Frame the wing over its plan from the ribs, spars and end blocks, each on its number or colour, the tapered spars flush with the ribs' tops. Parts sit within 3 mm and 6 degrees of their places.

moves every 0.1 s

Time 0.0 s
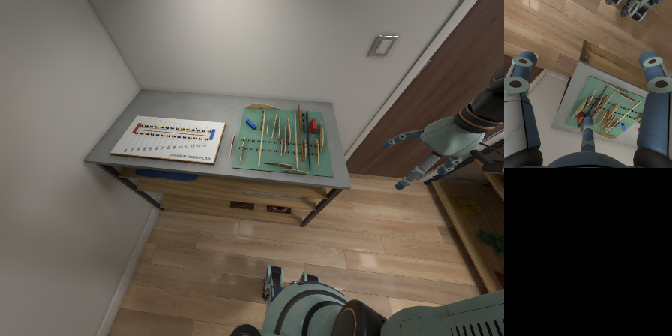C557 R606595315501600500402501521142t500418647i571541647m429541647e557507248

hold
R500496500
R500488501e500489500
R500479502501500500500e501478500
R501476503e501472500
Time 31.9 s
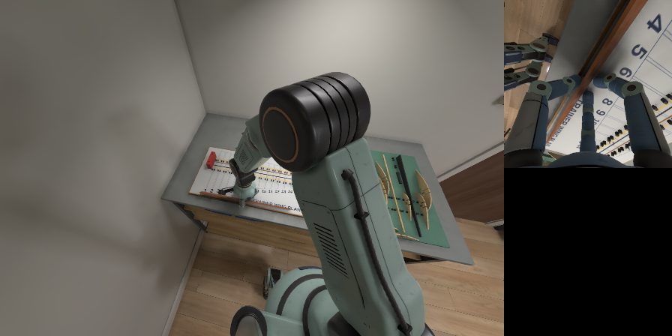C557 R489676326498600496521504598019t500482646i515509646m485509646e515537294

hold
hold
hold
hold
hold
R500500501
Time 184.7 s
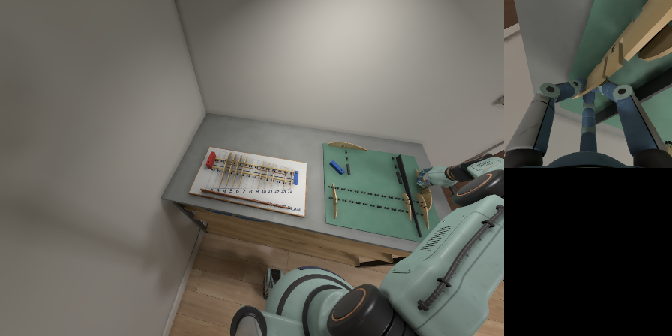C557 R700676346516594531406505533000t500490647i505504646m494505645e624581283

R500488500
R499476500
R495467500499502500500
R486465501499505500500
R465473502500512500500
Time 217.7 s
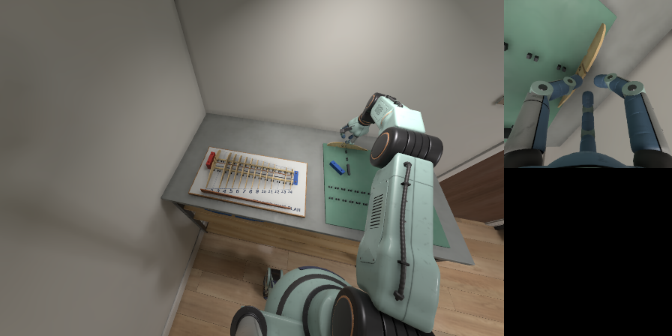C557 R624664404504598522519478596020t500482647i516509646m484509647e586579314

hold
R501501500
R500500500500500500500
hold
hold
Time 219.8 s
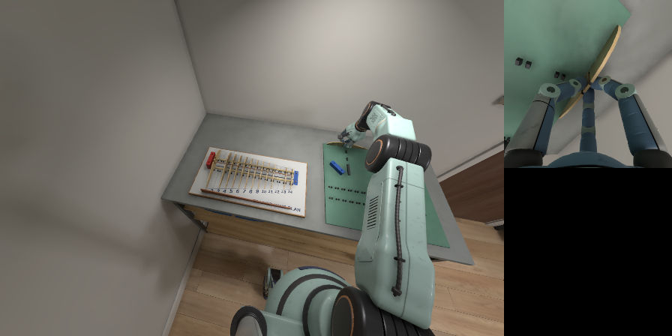C557 R625673404505597522517477596004t500490647i508506646m492506647e587586315

Rt500518490i484489488m517488487
Ri486489490m514488489
hold
hold
R500490500i487488491m513487490
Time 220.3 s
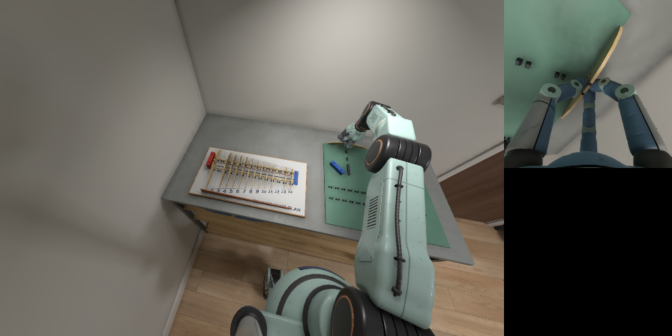C557 R625673404505597522517477596001t500491647i506506645m495506645e587586315

R498478500
R492468498499502500500
R482465497498505501500
R464473494498510501500i488488490m513486489
R447485490497515501500
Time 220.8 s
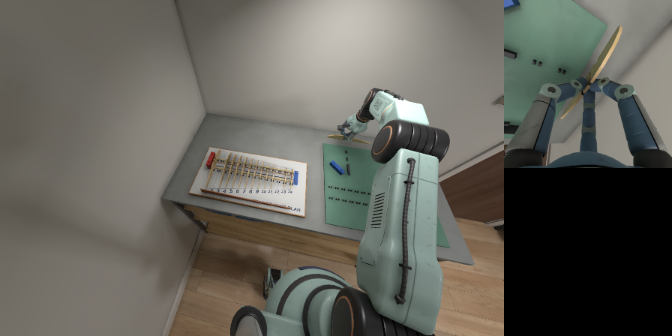C557 R617658403505598520526479594001t500491647i506505645m495505646e581570314

R438493488497517501500
R437498488497518501500i489487490m512486489
R437500488497518501500
R438500489497517502500
R437500488497518503500
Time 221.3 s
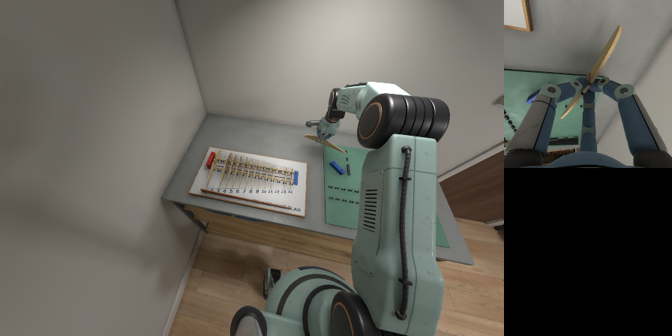C557 R582656397509599513555484582000t500491647i506505645m495505645e563554312

R438500488497518502500
R438500489497518502500i490487491m511485490
R437500489497518503500
R437500488498518503500
R437500488498517503500
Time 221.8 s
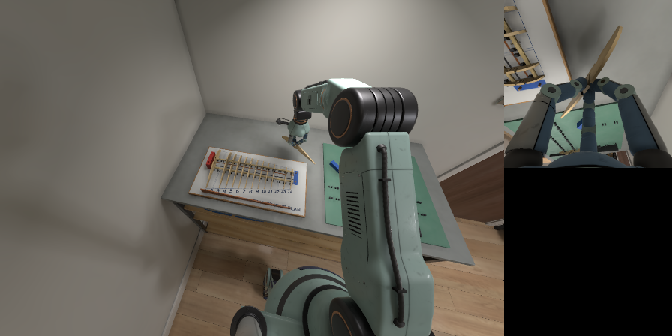C557 R548656390508599506580490559000t500491647i506505645m494505645e546551311

R438500488498517503500
R438500489498518503500
R438500489499518503500t500518490i491487492m510485491
R438500488499517503500
R438500488499517504500
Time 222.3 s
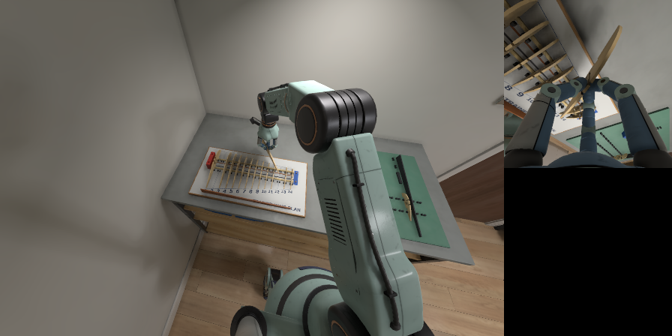C557 R514656384505600502595495530000t500490647i506505645m494505646e530551310

R438500488499518504500
R437500488499518503500
R437500488500518503500
R437500488500518504500t500519489i492487492m509485490
R440500488500517504500
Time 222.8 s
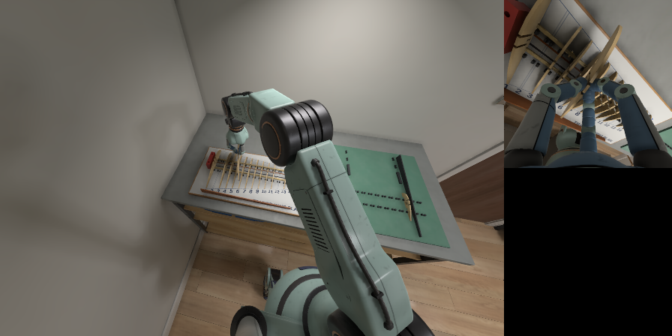C557 R479656378499600500600501497000t500490647i506505645m494505646e514557307

R446504489500515503500
R455507491501513502500
R474513495501508502500i493487493m508485491
R491516499
R500512501
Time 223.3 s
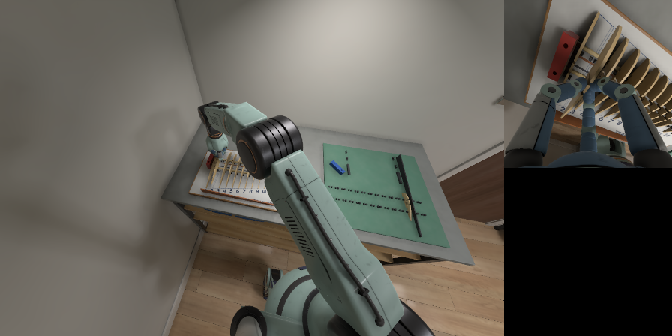C557 R460661375496600502597505478001t500490647i507505645m494505645e505564306

hold
R500502500
hold
R500500500
hold
R500501500
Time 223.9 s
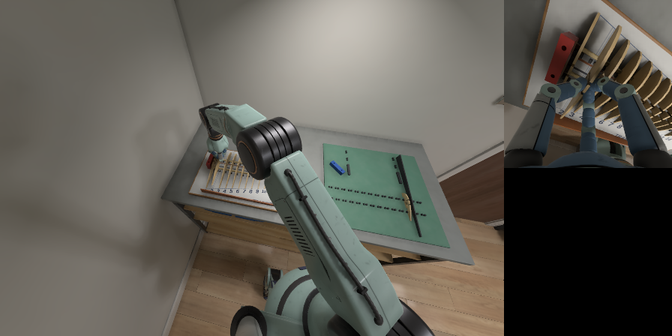C557 R459663375495600502597505478001t500490647i507505645m494505645e504565306

R500507499499500500500
R500512499498501501500
R500512500
R500510500
R500508500
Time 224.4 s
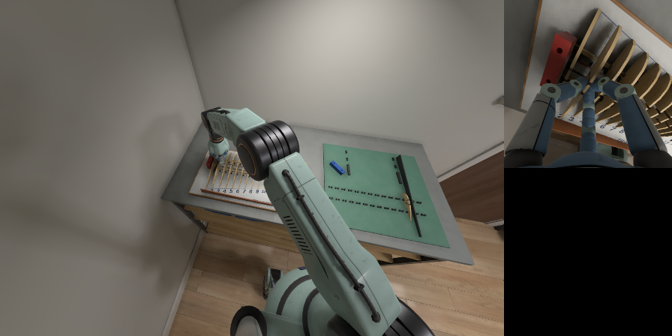C557 R459668375494600500597506477001t500490647i507505645m494505645e504568307

R500507500
R500505500
R500504500
Rt500520488i494486493m507485492
hold
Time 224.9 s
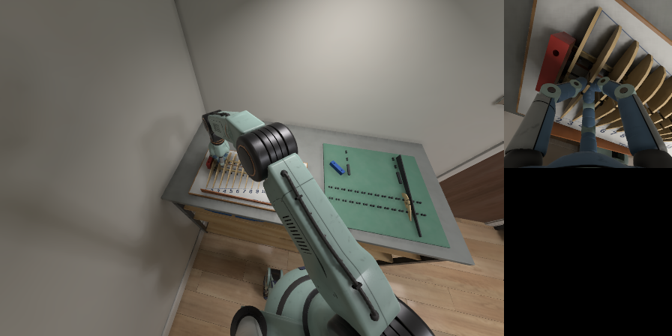C557 R459671375494600500597506477001t500490647i507505645m494505645e504570308

hold
Rt500510494i496494497m505494496
Rt500500501i499500500m501500500
Rt500498500i502501500m498501500
Rt500496500i504502500m496502500
